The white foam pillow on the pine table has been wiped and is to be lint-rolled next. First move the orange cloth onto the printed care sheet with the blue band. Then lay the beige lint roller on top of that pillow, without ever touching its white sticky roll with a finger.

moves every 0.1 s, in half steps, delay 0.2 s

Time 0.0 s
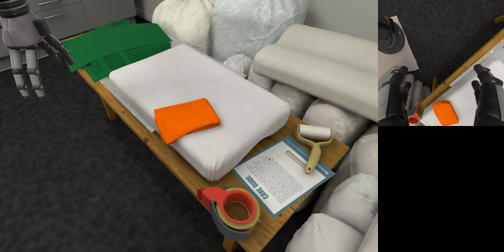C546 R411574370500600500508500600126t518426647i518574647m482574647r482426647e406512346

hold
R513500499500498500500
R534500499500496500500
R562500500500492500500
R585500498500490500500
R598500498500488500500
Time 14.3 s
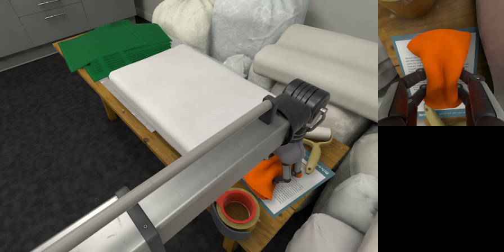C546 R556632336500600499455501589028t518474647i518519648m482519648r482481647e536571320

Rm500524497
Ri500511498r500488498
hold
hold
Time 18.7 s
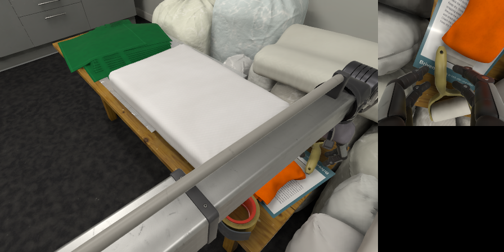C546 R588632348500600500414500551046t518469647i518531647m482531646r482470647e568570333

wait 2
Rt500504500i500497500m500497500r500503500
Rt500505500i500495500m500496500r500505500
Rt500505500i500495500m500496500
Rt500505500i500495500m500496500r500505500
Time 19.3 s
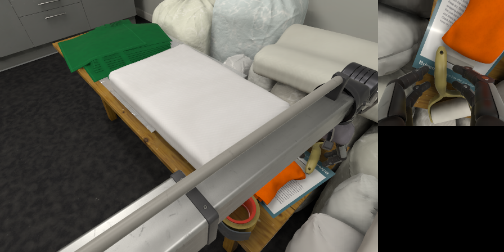C546 R588631348500600500414500551042t518471647i518530647m482530646r482471647e568570333

Rt500505500i500495500m500496500r500505500
Rt500505500i500495500m500496500r500505500
Rt500505500i500495500m500496500r500505500
Rt500505500i500495500m500496500r500505500
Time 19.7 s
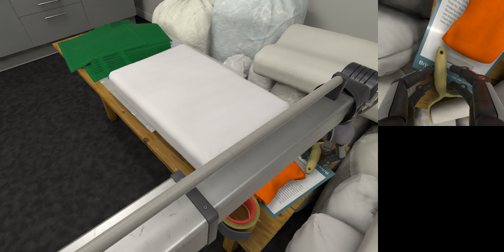C546 R588631348500600500414500551028t518479647i518523647m482524646r482478646e568570333

Rt500505500i500495500m500496500r500505500
Rt500501500i500499500m500496500r500505500
Rt500499500m500496501r500501500
Rm500496500
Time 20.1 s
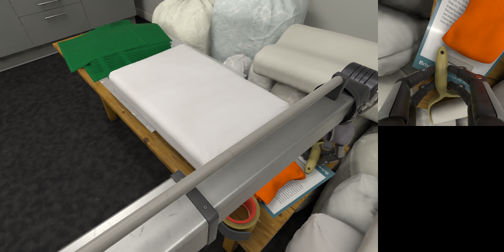C546 R588631348500600500414500551021t518482647i518520647m482520646r482482647e568570333

Rt500503499i500496499m500499499r500503499
Rt500508498i500490497m500493497r500510497
Rt500512496i500484494m500487495r500516494
Rt500512495i500482493m500483494r500518493
Ri500482493
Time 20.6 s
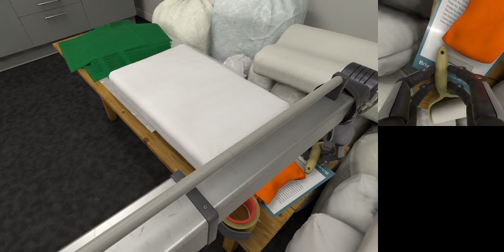C546 R588631348500600500414500551019t518484647i518519647m482518646r482484646e568570333

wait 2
R500498500
R500490500e500490500
R500478500e500478500
R500462500e500466500
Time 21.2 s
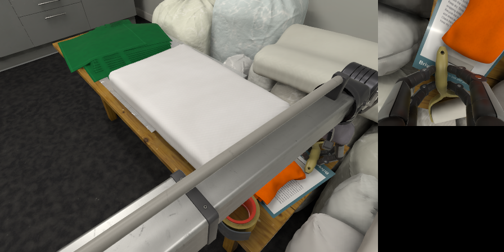C546 R588631348500600500414500551019t518484646i518519646m482518646r482484646e568569333

R500450500e500456500
R500440500e500454500
R500440500e500456500
R500442500e500456500
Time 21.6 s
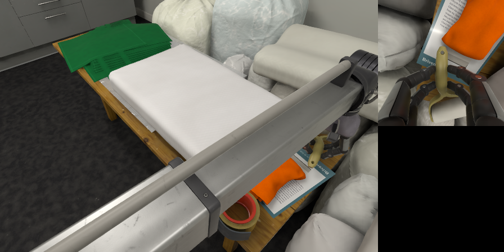C546 R588622348500600500414500551019t518484646i518519646m482518646r482484646e568560333

R500440500e500456500
R500442500e500456500
R500442500e500456500
R500442500e500456500
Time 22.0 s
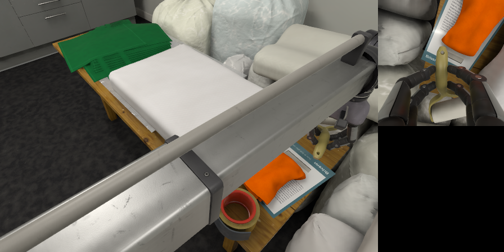C546 R588612348500600500414500551019t518484646i518519646m482518646r482484646e568550333

R500448500e500456500
R500458500e500458500
R500476500e500476500
hold
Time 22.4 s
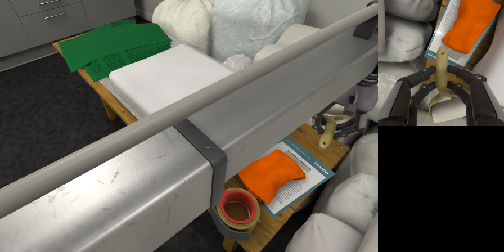C546 R588601348500600500414500551019t518484646i518519646m482518646r482484646e568540333

hold
R480500510
R456500523
R430500536
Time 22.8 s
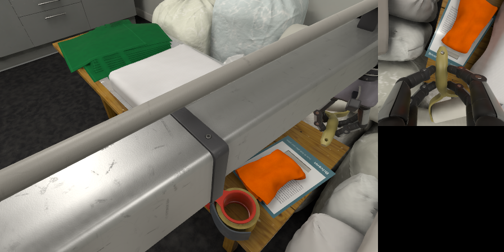C546 R586601349500600500414500551019t518484646i518519646m482518646r482484646e566539333

R414500545
R406498551
R406498551
R404500552
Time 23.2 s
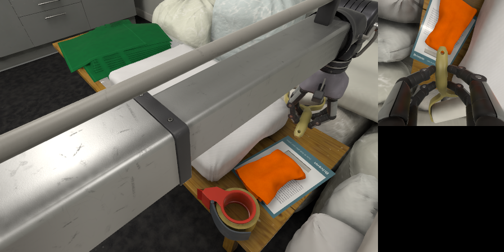C546 R569601358500600500414500552019t518484646i518519646m482518646r482484646e550540341

R406500551
R406500551
R406500551
R406500551
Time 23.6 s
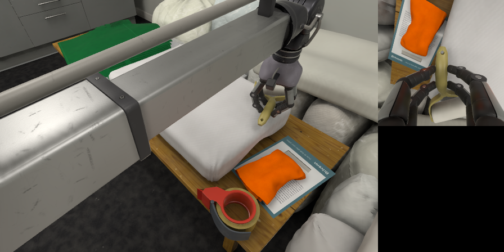C546 R548601369500600500414500551019t518484646i518519646m482518646r482484646e531539351

R406500551
R411500548
R420500543
R436500534
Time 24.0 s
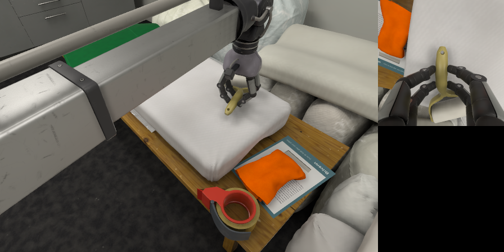C546 R526601381500600500414500551019t518484646i518519646m482518646r482484646e512539360

R458500522
R478500512
R493500504
hold
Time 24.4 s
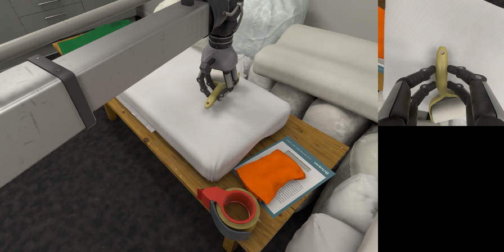C546 R518601385500600500414500551019t518484646i518519646m482518646r482484646e503539365

hold
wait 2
R500502500
hold
R500504500
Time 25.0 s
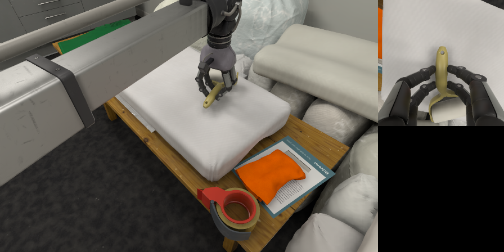C546 R518601385500600500414500551019t518484646i518519646m482518646r482484646e503540365

R500504500
R500506500
R500506500
R500506500
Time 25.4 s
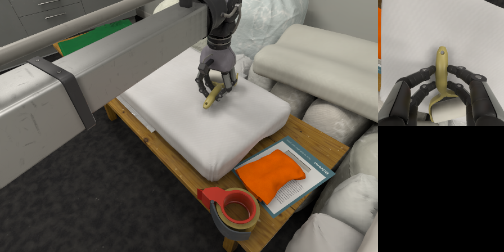C546 R518602386500600500414500551019t518484646i518519646m482518646r482484646e503541365

R501506499
R501508499
R500508500
R499508501
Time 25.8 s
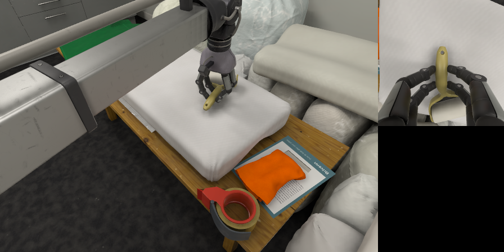C546 R518604385500600500414500551019t518484646i518519646m482518646r482484646e503542365

R500510500
R500510500
R500510500
R500510500
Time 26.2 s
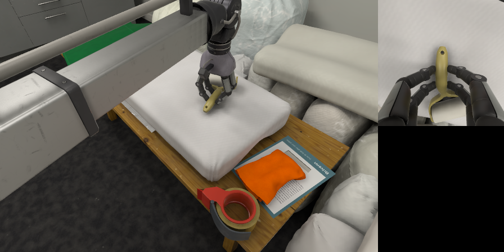C546 R518606385500600500414500551019t518484646i518519646m482518646r482484646e503544365

R500510500
R500498500e500498500
hold
hold
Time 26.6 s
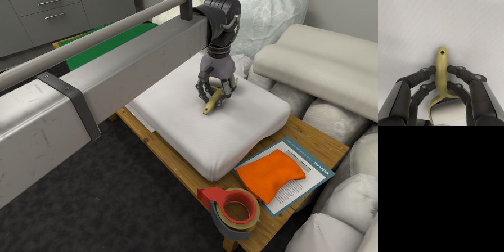C546 R518607386500600501414500551019t518484646i518519646m482517646r482484646e503545365

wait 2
Rt500508497i500485495m500487495r500514495
Rt500503499i500494498m500495498r500505498
Rt500499500i500501500m500501500r500499500
Rt500499500m500501500r500499500
Rt500499500i500502500m500502500r500499500
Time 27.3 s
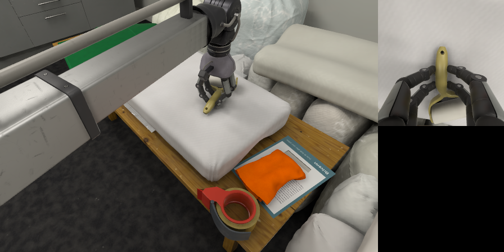C546 R518606385500600500414500551022t518482647i518520647m482519646r482482647e503545365

Rt500498500i500502500m500502500r500498500
Rt500495500i500505500m500505500r500494500
Rt500490500i500510500m500510500r500489500
Rt500485500i500514500m500515500r500485500
Ri500510500m500511500r500488500
